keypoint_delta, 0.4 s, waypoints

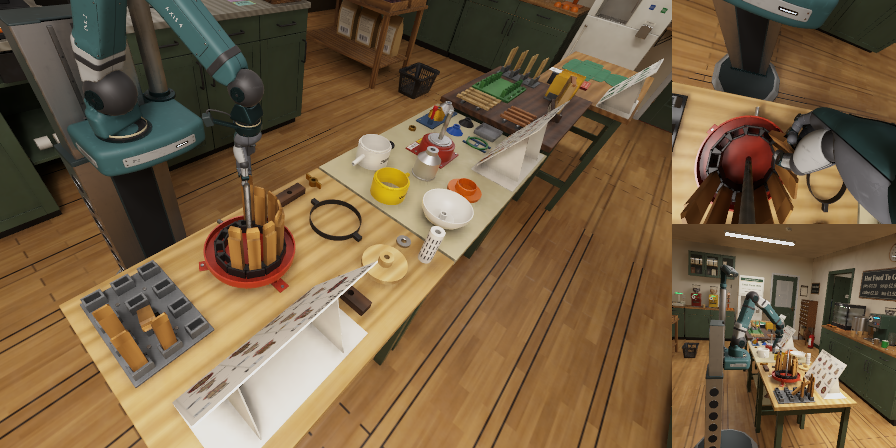R -155 576 677, 15 80 -58, -20 60 77, 0, tips 18 50 120, 23 63 91, 5 64 94. Base. Camera 1585, 10 71 70, 99 -13 0

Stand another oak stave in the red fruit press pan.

R510501506480498492483503500t500499500i500499500m500500500
